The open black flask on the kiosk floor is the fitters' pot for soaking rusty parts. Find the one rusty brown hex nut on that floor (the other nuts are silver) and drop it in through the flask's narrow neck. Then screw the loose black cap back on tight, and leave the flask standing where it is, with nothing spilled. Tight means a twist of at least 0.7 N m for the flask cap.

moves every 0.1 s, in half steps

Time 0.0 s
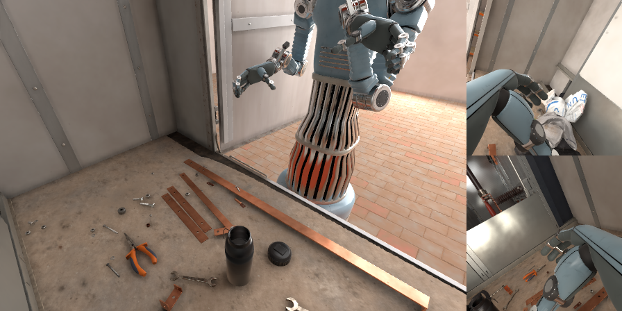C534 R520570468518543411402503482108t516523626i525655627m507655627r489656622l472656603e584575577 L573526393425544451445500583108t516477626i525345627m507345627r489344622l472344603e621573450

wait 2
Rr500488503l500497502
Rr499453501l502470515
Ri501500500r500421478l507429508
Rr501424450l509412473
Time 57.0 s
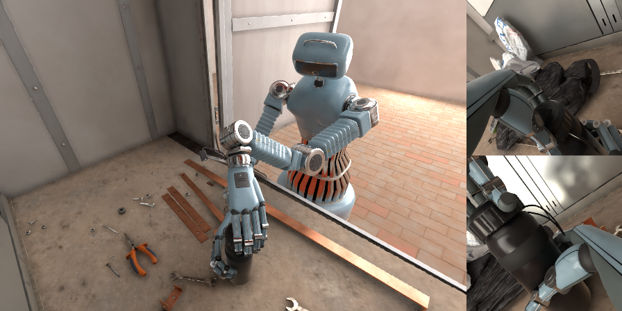C534 R504650342570524433431499427076t517540628i525631628m506634628r489635623l472631607e519646472 L502620343500600500485500599084t516461628i525361627m507361628r488360622l473357606e558610408

R500500500
L500500500
L500500500
L498500499
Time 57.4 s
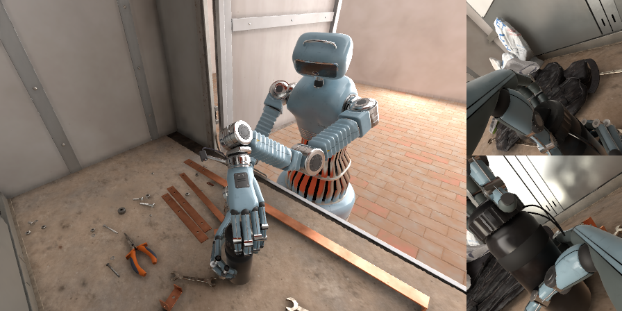C534 R504650342570524433431499427076t517540628i525631628m506634628r489635623l472631607e519646472 L502620343500600500485500599084t516461628i525361627m507361628r488360622l473357606e558610408

hold
L500500500
hold
Rt499513501l500498501
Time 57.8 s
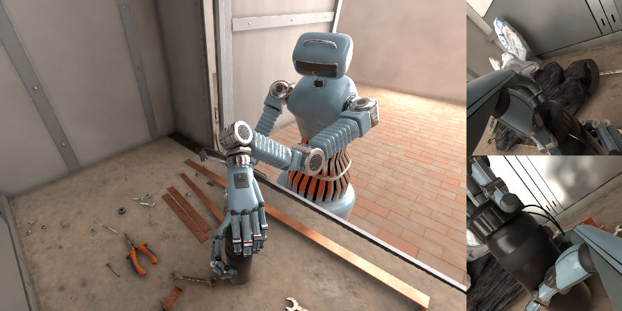C534 R504650342570524433431499427076t517540628i525631628m506634628r489635623l472631607e519646472 L502620343500600500485500599084t516461628i525361627m507361628r488360622l473357606e558610408

Lt501497500i500505500m500505500r500505500l500505500
hold
Lt500497500i500505500r500505500l500504500
Lt500496500i500505500m500505500r500505500l500504500
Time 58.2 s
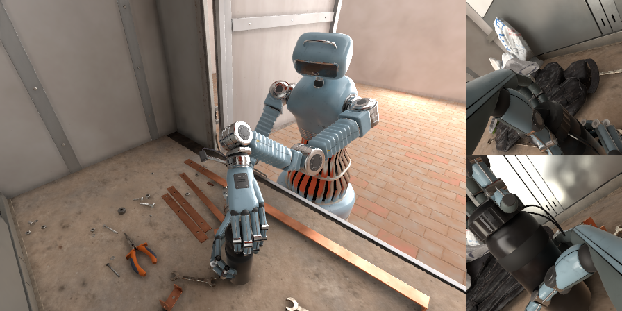C534 R505650342570524433431499427076t516541628i525631628m506634628r489635623l472631607e519646472 L502620343500600500485500599077t516458628i525366627m507365628r488365622l473362606e558610408

Lt500495500i500505500r500505500l500504500
Lt500501500i500501500m500500499r500505500l500505500
R500500500 Lt500495501i499504501m500501500
Lt500489501i499509501m500504500
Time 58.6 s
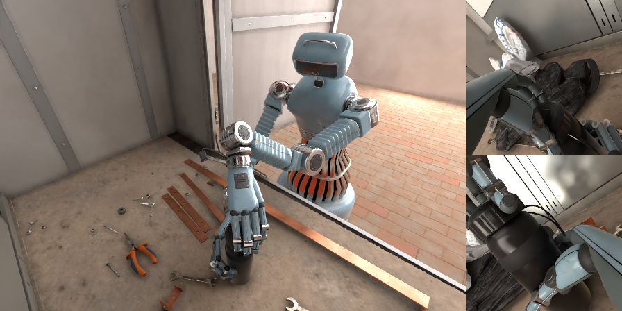C534 R505650342570524433431499427076t516541628i525631628m506634628r489635623l472631607e519646472 L502620343500600500485500599074t516457628i525367627m507366627r488371622l473368607e558610408

L500500503500504500500t500483501i499512501m500507500
L502500501500532500500i499512500
L503500500500564500500t500485500i499514500m500509500r500502500l500502500
L506500499500576500500i499515500
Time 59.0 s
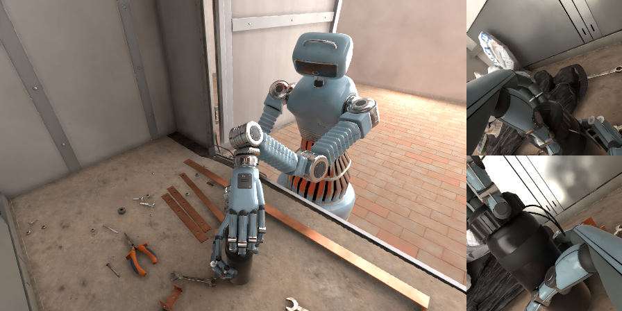C534 R505650342570524433431499428076t516541628i525631628m506634628r489635623l472631607e519646472 L502620343500600500510500600068t516452628i525368628m507366627r488371622l473369607e563618405

L506500499500578500500
L504500498500580500500i499514500m500508500r500501500
L504498498499574502500
L503498500499544502500
